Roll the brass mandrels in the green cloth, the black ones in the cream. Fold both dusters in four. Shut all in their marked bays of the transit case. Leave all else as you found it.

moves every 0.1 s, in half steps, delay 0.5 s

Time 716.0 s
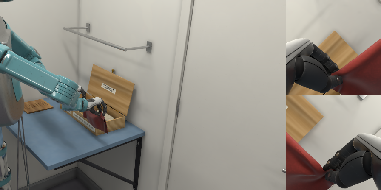C520 R461665610540584537561446557000t512540623i524549625m504552626e434600516 L431665646544584533433555450000t515460623i520447625m504449624e352614673

R500532500 L500532500501500498500
R500528500501500498500 L500526500
R500516500 L500516500
hold
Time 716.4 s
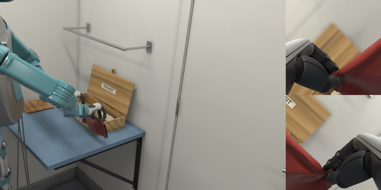C520 R461674613539584538560446559000t512540623i524549625m504552626e430605520 L430674648543584534434555448000t515460623i520447625m504449624e352617671

R500500500
hold
hold
hold
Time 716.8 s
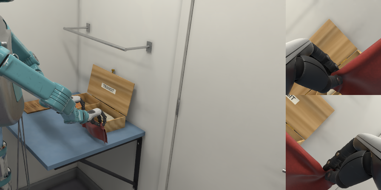C520 R461681613540583539559444558000t512540623i524549625m504552626e426610522 L430681648544583535435556448000t515460623i520447625m504449624e352620668

R496506499 L496506499
R493512495 L495512496
R492514493 L492516493
R492514493 L492516493e503504491
R492516493 L490516492e503504491
R490516492 L491514490e501508492
